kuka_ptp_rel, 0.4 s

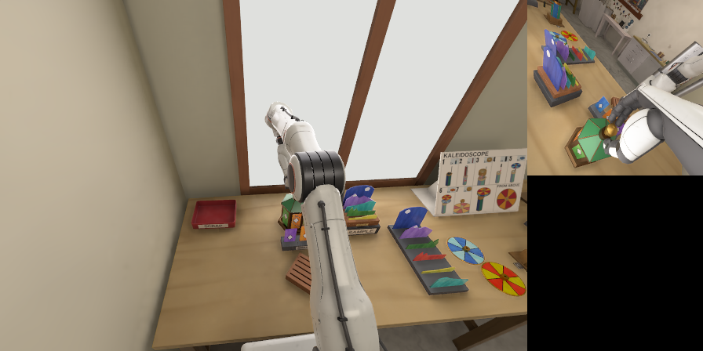R joints 0 50 54 -70 144 101, 649 -61 210, 0 1 -100, -93 -37 -1, 40, tips 21 36 176, 34 97 178, 9 97 178, -14 57 94, -30 55 84. Torso joints 522. Base. Camera 27 146 819, 76 -9 -64, -12 -99 0

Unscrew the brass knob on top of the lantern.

PTP_REL {A1 -0.13, A2 -0.30, A3 0.62, A4 0.25, A5 -0.79, A6 0.06}
GRIP(28.8)
SET_thumb({thumb_x -0.1, thumb_y 7.6, thumb_z 0.0})
SET_index({index_x 0.0, index_y -8.4, index_z -0.5})
SET_middle({middle_x 0.0, middle_y -8.8, middle_z 0.8})
